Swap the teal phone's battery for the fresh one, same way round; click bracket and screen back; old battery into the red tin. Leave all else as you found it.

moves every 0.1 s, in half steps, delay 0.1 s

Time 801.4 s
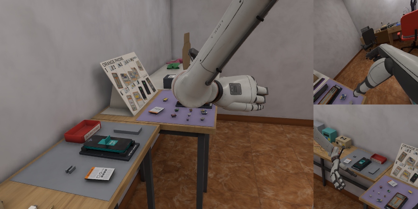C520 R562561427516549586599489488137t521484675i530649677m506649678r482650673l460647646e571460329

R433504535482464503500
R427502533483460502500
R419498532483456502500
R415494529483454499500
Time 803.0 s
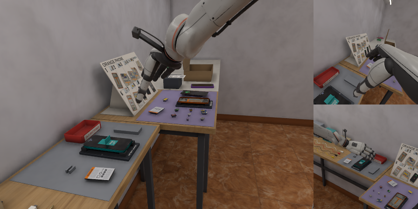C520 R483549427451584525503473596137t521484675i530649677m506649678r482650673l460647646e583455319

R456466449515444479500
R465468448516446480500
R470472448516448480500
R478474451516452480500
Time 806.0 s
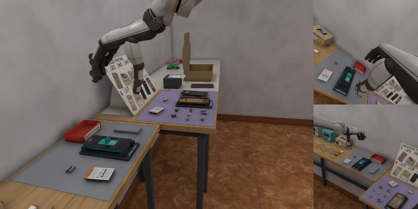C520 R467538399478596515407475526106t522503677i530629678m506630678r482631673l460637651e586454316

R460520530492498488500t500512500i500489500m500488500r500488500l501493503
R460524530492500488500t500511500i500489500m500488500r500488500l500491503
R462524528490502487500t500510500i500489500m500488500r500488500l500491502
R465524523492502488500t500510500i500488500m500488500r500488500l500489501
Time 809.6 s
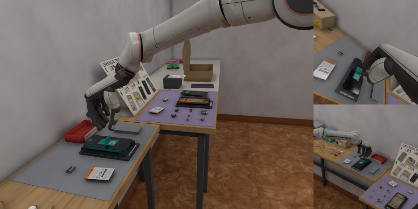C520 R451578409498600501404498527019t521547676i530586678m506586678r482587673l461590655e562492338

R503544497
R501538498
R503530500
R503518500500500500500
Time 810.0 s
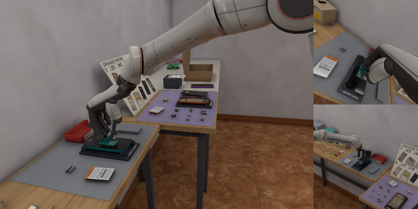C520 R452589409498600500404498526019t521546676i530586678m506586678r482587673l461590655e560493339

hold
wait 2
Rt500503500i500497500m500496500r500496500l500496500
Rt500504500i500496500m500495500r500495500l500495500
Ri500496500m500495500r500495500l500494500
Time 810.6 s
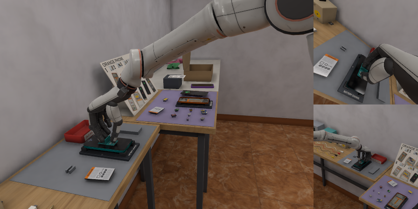C520 R452590409498600500404498526018t521547676i530586678m506586678r482586673l461589655e560493340

Rt500504500i500496500m500495500r500495500l500494500
Rt500504500i500496500m500495500r500495500l500494500
Rt500504500i500495500m500495500r500495500l500494500
Rt500504500i500495500m500500499r500495500l500495500
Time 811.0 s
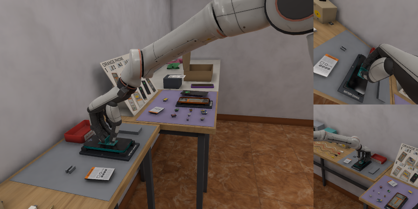C520 R452590409498600500404498526008t521551676i530581678m506580679r482579673l461581655e560493340

Rt500504500i500501500
Rt500504500
Rt500504500
Rt501507497i500494498m500498499r500499500
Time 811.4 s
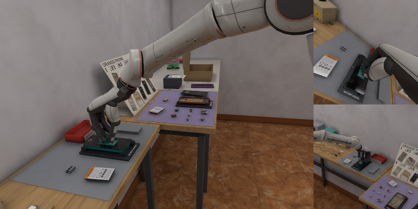C520 R452590409498600500404498526003t521556677i530580678m506580678r482575673l460577655e560493340

Rt502520492i499486496m500494498
Rt504531486i499480493m500491496
Rt504532485i499480492m501491496
Rm501491496
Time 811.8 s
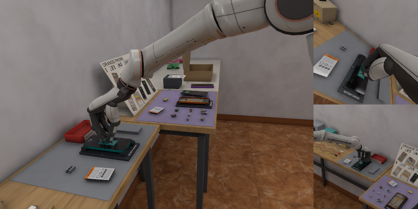C520 R452590409498600500404498526000t522560675i530578678m505578677r482574673l461576655e560493340

Ri498480492r500499500
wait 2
R501492498
R501484498
R503474503
R506470512
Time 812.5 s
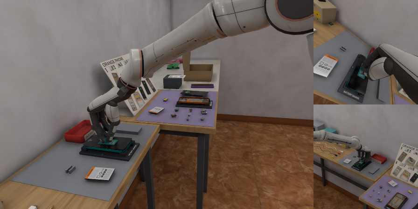C520 R452589409498600500404498527000t522561675i531578678m506579677r482573673l461576655e560493339

R513474534
R521480556
R529490578
R535498593
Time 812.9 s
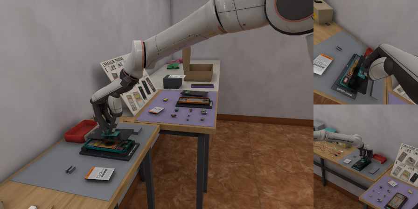C520 R454584416498600501404498526000t522561675i531578678m506579678r482573673l461576655e561494342

R538508598
R535518590
R527528571
R519532549
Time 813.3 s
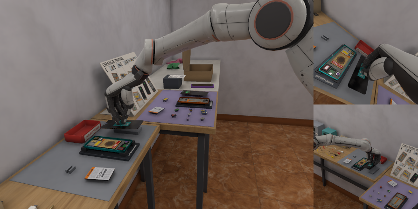C520 R461586436498600500403498526000t522561675i531578678m506579678r482573673l461576655e560502354

R510528526
R503518505
R501508498
hold
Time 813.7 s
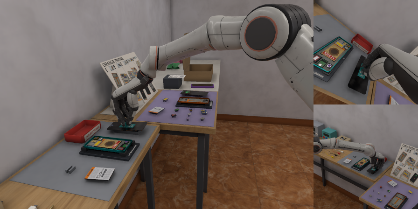C520 R463592443498600500404498526000t522561675i531578678m506579678r482573673l461576655e559506359

Rt503530486i497479491m500490495
hold
hold
hold
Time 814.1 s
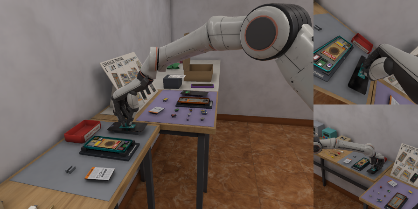C520 R464593444498600500404498526000t521561675i529578678m506578677r482573673l461576655e559506359

R501498498t504527488i500480492m501491496
R501502498t504522491i501483493m501492496
R501504498t503518493i500485494m501493497
R501506498t502516495i499487495m500494498
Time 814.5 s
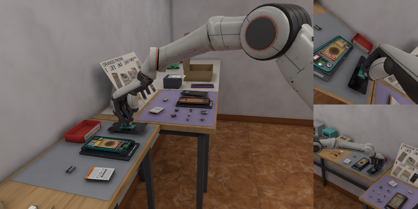C520 R464593444498600500404498526000t522560675i530578678m506578677r482573673l461576655e559506359

R501506498t501514495m500495498
Rt502513495i500489496
Rt502513495i500490496
Rt502512496
Rm500496498
Rt501511496i499491497
hold
Rt501508498i500493498m500497499
Rt500503499i500498499m500499499
Rt500499500i500501500m500501500r500501500l500501500
R501500498t500499500i500501500m500501500r500502500l500502500
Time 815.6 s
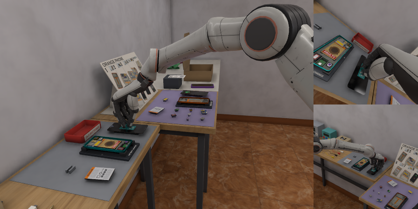C520 R463594444498600500404498526000t521558676i530578678m505579678r482573673l461576655e559506359

R501498498t500498500i500502500m500502500r500503500l500503500
R501490498t500498500i500502500m500503500r500503500l500503500
R501478498t500493500i500506500m500506500r500507500l500507500
R501464498t500491500i500506499m500506500r500511500l500509500
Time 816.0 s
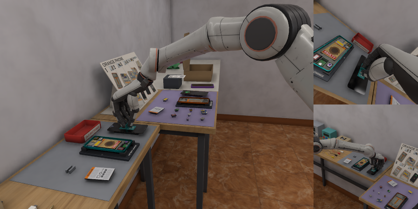C520 R463593443498600500404498526004t521556676i530580678m505582678r482576673l461580655e559506359

R501460498i500505500r500510500l500509500
R501466498t500495501
R501476498
R503488500
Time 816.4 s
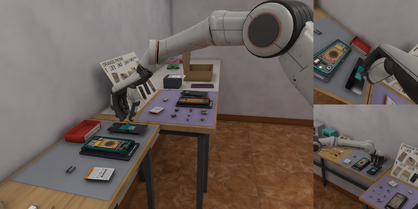C520 R463586443498600500404498526018t521547676i530586678m505587678r482587673l461589655e560505357

hold
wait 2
Rt501498500i500503501m501499500
Rt500485503i499518504m501491494r500494496l501499499
Rt500464503i496540503m502474466r502475477l506484491
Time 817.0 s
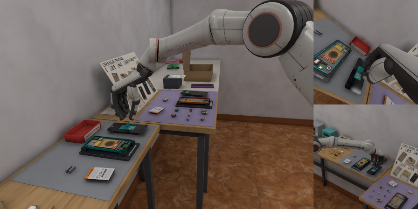C520 R464585443498600500404498526020t521546677i530588679m506586677r482587673l461590655e560505357

Rt500448500i494553498m502475443r503469451l510469469
Rt501455496i493543494m502487442r503478435l509467445
Rt500471495m501499466r501495447l503484445
Rt500487497m501500487l500498466
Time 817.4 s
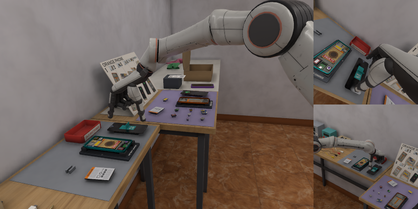C520 R464585443498600500404498526089t521492677i523644678m508560615r486554612l471554612e560505357

Rm500501494r500500494l500502484
Rr500500497
Rl501499496
R500492497t500505502i499495501l500500498
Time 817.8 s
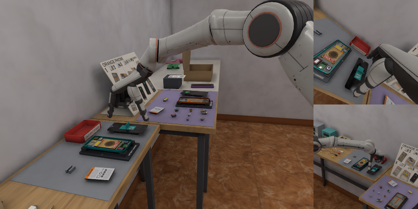C520 R464585443498600500404498526098t521484675i522645677m508562606r486556596l470556586e560505357

R498482493503500503500t500511502i499489501
R496476486508500509500t500515501i500490500
R494478479515500517500i500493498
R493484474518500520500i500494499
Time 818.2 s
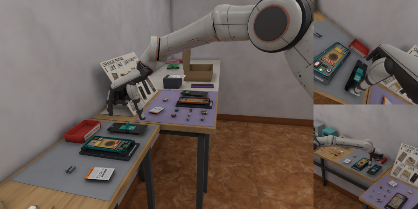C520 R462582442493600504404492526079t521498679i521633679m508562606r486557594l469556585e561502355

R492488472518500522500t500504499i500489500
R492492472518500522500t500509500i500487501
R493494477516500518500t500512500i500488500
R493496477515500517500t500511500i500489497
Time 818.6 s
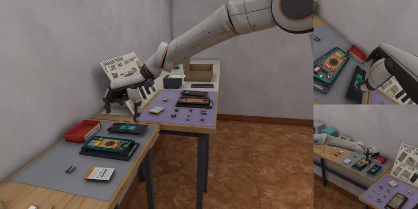C520 R459579437477596518407473524064t521506677i521620678m508562606r486557594l469556585e567494346

R494498479513500516500t500510500i500489490
R489498473510500513500t500509498i501488481
R479498460508500512500t500510494i502489482
R466502444t500510487i502490489
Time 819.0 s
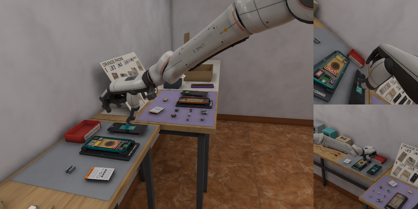C520 R456579432467590527410461521043t521519676i522603664m508562606r486557594l469556585e569490341

R456508433500500500500t501509483i501496496
R458510440497500495500t500504491i500497499
R473506463494500492500t501506490i500496499
R487500484492500491500t502510494
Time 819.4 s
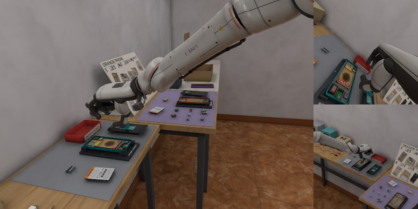C520 R448581420467590527410461521029t522529660i524597657m508562606r486557594l469556585e567489336

R490500490490498490500t500501500i500498500m500500499
R490502490490498490500t500502500i501496498m501500497r500501497l501500497
R490504490489500488500t500499499i500499500m501500500r500501500l501500500
R490504490487500487500m500500501
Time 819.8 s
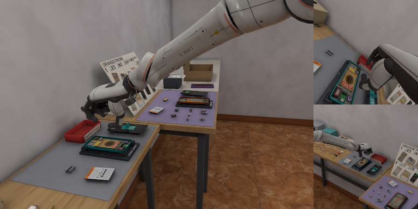C520 R446582416475595520407471523022t523534658i524593656m509562604r486557592l470556583e565490336

R489506488486500486500t501501498
R487512487484500482500t501502499
R483516486482500478500t501506499i501496499m500500499r500500498l500500499
R487524487484502479500t500503500i500500501m500501500r500499500l500499500
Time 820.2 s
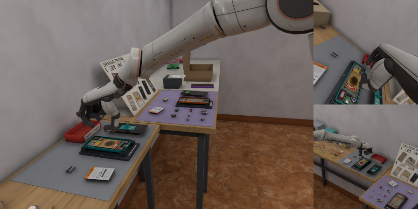C520 R443585413488599508404486525020t524536655i524594656m509561605r486557594l470556585e560493339

R490534487489502486500t500503499i500498499r500500499l500500499
R495532491494500492500t500500501i500502500m500500501r500500501l500500501
R498524496i500501500
R500512500
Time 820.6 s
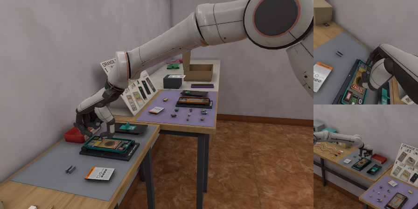C520 R442592410499600501404499527017t524540655i525593656m509562605r486557593l469555584e553499343

hold
Rt500500499
hold
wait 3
R502502501
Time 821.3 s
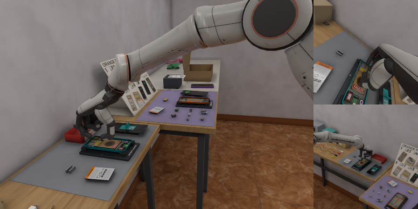C520 R441593410498600501404498527017t524540654i525594657m509562605r486557594l469555585e553499343

R500504503
R500504503
R502504501
R503506500
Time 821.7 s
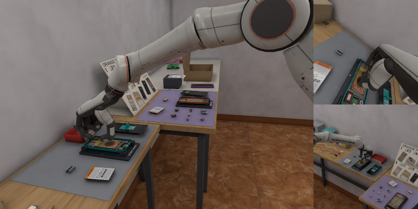C520 R441594411498600501404498527017t524540654i525594657m509562605r486557594l469555585e552500344

R501508498499500502500
R501508498
R503508500
R502508501
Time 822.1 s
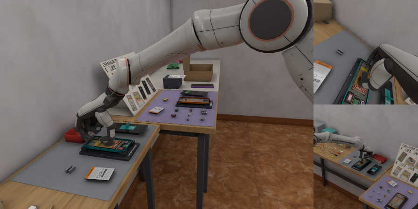C520 R441596411498600500404498527017t524540654i525594657m509562605r486557594l469555585e552500344

R502506501
hold
hold
hold
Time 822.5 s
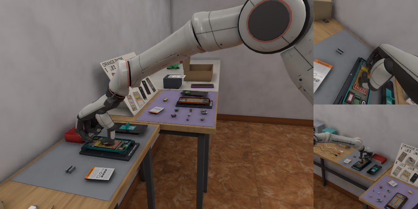C520 R441598411498600500404498527017t524540654i525594656m509562605r486557594l469555585e552501344

Rt500505500i500495500
hold
Ri500495500
Ri500495500
Rt500501500i501495500
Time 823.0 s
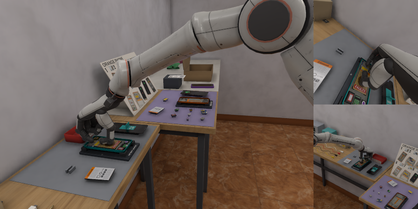C520 R441598411498600500404498527011t524544654i525590657m509561605r486557594l469555585e552501344

Rt500502500i501495500
Rt500503500i501495500
Rt500503500i499500500
Rt500504500i499501500
